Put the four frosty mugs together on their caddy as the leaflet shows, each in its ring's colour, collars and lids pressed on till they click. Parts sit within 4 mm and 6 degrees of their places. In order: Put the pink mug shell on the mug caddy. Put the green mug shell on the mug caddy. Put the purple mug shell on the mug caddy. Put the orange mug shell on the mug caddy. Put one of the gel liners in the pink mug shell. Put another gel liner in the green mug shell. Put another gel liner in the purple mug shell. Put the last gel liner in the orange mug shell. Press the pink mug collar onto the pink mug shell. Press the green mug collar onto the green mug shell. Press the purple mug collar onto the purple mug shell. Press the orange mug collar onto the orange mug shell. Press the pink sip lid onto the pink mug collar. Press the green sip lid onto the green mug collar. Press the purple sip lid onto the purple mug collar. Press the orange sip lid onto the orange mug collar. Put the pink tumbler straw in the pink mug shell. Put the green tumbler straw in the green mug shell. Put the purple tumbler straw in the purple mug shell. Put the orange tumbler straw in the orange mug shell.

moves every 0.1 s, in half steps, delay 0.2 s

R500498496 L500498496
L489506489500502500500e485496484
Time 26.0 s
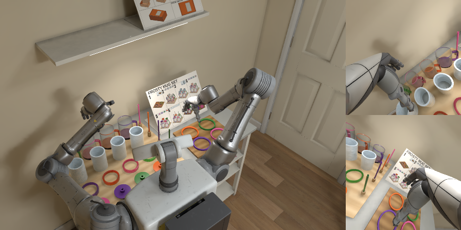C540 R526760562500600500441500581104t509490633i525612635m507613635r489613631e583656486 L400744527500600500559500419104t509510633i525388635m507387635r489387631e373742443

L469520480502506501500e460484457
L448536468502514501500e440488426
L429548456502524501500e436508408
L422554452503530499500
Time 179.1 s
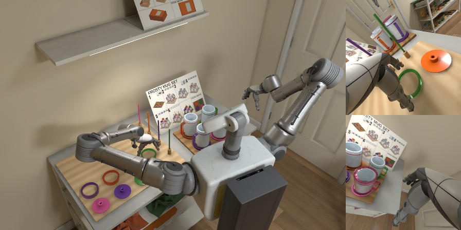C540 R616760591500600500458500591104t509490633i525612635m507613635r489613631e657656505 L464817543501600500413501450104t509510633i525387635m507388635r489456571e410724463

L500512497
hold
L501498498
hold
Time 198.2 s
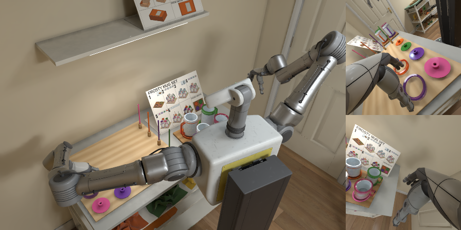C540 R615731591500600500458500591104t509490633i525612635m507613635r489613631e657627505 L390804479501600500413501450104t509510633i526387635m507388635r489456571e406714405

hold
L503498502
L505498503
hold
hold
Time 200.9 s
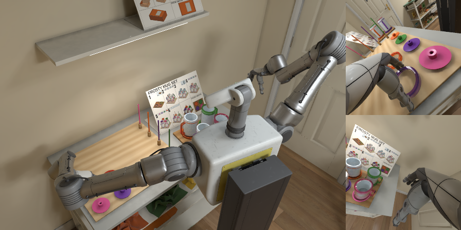C540 R615731591500600500458500591104t509490633i525612635m507613635r489613631e657627505 L390821480501600500413501450104t509510633i526389635m507388635r489456571e408726409

Lt501495500m500505500
Lt500501500m500501500
Lt500489502i499507501m500506500r500500499
Lt501474501i499513501m500512499r500500497
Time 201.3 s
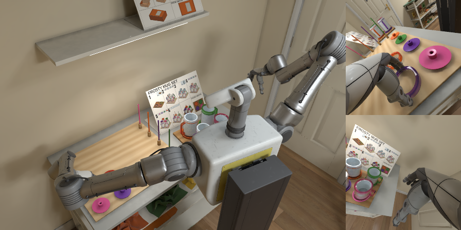C540 R615731591500600500458500591104t509490633i525612635m507613635r489613631e657627505 L390821480501600500413501450088t510501634i526397635m507397635r489456571e408726409

Lt502463499i499518501m500517499
Lt501465499r500500497
Lt501466498m500517498r500500497
Lt501466498r500500497
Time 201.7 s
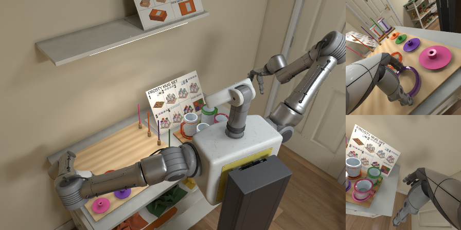C540 R615731591500600500458500591104t509490633i525612635m507613635r489613631e657627505 L390821480501600500413501450085t510499634i526399636m507399635r489456568e408726409

Lt501466498r500500497
Lt501466498r500499497
Lt501466498r500499497
L504486501t501466499m500517499r500499497
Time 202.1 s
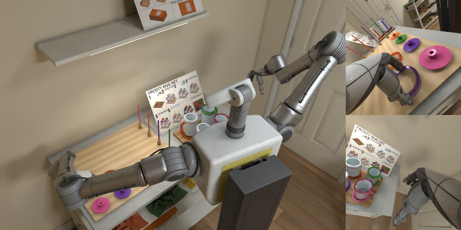C540 R615731591500600500458500591104t509490633i525612635m507613635r489613631e657627505 L390821480501600500413501450084t510499634i526399636m507399635r489456565e408726409

L508464503t501466499r500499498e495472497
L522444510t501466498r500499498
L544436521t501466498r500499499
L565440533501502498500t501466498r500499499
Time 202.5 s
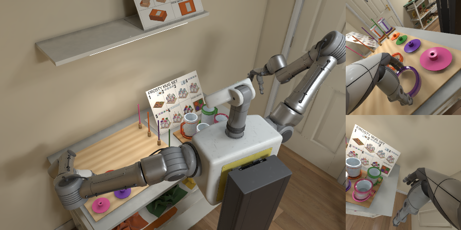C540 R615731591500600500458500591104t509490633i525612635m507613635r489613631e657627505 L391818480501600500413501450084t510499634i526399636m507399635r489455561e407724408

L578448542t501466498
L586454548500502500500t501466498
L590456549500502500500t501466498e494480515
L590456549501502498500t501466498
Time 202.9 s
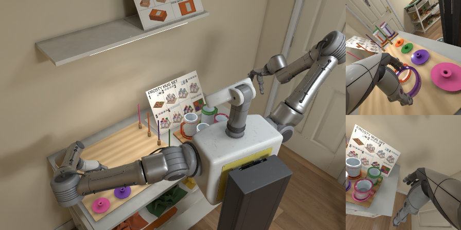C540 R615731591500600500458500591104t509490633i525612635m507613635r489613631e658627506 L405805488501600500413500451084t510499634i527399636m507399635r489454560e406715406

L590456549501504498500t501466498
L590456549t501466498
L589456548501504498500t501466498
L590458546t501466498
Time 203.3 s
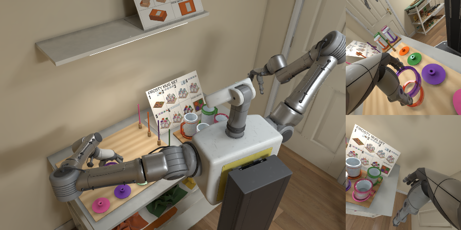C540 R615731591500600500458500591104t509490633i525612635m507613635r489613631e657627505 L424796499500600499412500453084t510499634i527399636m507399635r489454560e405713411

L590458549501504498500t501466499
L589458548t501467499
L589456548503504500500t501466498e498510555
L590458546t501466498
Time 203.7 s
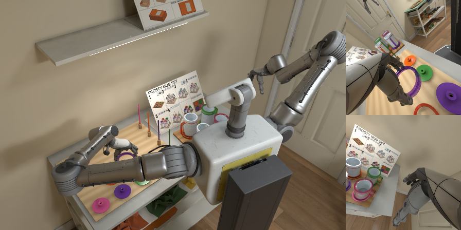C540 R615731591500600500458500591104t509490633i525612635m507613635r489613631e657627505 L443787509501600499411500455084t510499634i527399636m507399635r489454560e404715419

L590458549501504498500t501466498
L590458549t501466499
L589456548501504498500t501466499
L590456546t501466498
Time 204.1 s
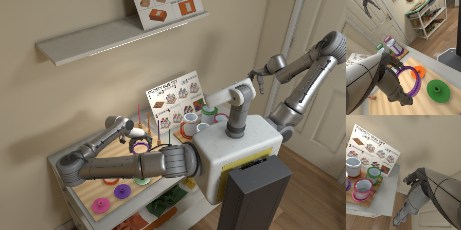C540 R615731591500600500458500591104t509490633i525612635m507613635r489613631e657627505 L462779520501600500410501457084t510499634i527399636m507399635r489454560e405718433

L589458548500504500500t501466498
L590462546t501466498
L590466549503504500500t501466498
L592476550t501466499
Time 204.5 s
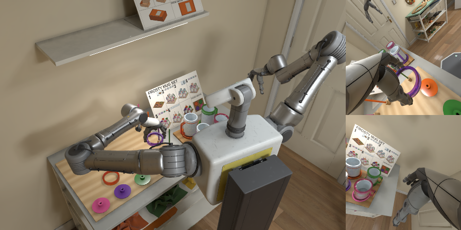C540 R615731591500600500458500591104t509490633i525612635m507613635r489613631e657627505 L478771529501600499409500459084t510499634i527399636m507399635r489454560e408721447

L595486549501502498500t501466499
L595496549501504498500t501467498
L597502550t501466498
L595506552503502500500t501466498
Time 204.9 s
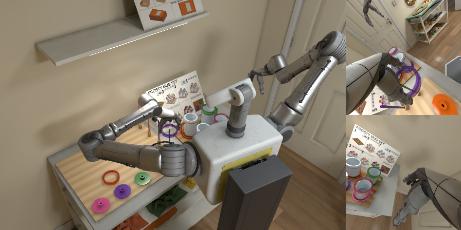C540 R616731591500600500458500591104t509490633i525612635m507613635r489613631e657627505 L498766540501600499408500461084t510499634i527399636m507399635r489454560e416724467

L592512550503502500500t501467499
L593516548t502467499e570514574
L592516550503502500500t502467499
L590516549501504498500t502466498i497518500
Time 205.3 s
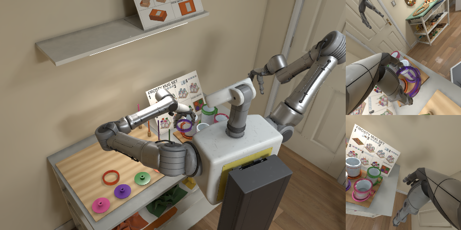C540 R616731591500600500458500591104t509490633i525612635m507613635r489613631e657627505 L521768553501600499407500464084t510499634i527399636m507399635r489454560e433729490

L587518546t502466498
L571514538t502466499
L549510527t502466499
L529506515t502466499i498517501
